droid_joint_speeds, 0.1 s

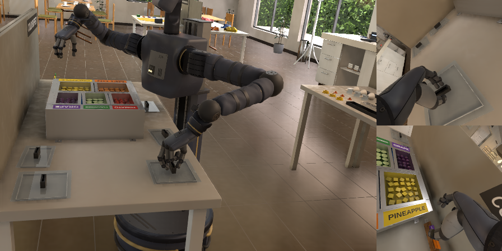R joints 113 99 -80 130 97 -82 18, 370 -370 219, 0 0 -100, 97 26 0, 68, tips 15 5 125, 24 88 125, 6 88 125, -10 40 66, -21 39 60. L joints 95 100 -106 105 105 -46 -32, 421 484 12, -1 0 -100, -88 47 1, 23, tips 15 -28 125, 24 -65 126, 6 -66 125, -10 -40 66, -22 -39 59. Torso joints 594. Base. Camera 1207 1330 576, -66 -67 -34, -73 68 9

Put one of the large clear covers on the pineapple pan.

[0.00, 0.00, 0.00, 0.00, 0.00, 0.00, 0.00, 0.30, 0.000, 0.000, 0.000, 0.000, 0.000, 0.000, 0.000, 0.000, 0.000, 0.000, 0.000, 0.000, 0.000, 0.000, 0.000, 0.00, 0.00, 0.00, 0.00, 0.00, 0.00, 0.00, 0.88, 0.001, -0.012, 0.000, 0.000, 0.020, 0.001, 0.000, 0.010, 0.001, 0.000, 0.000, 0.000, 0.000, 0.000, 0.000, 0.000, 0.000, 0.000, 0.00]
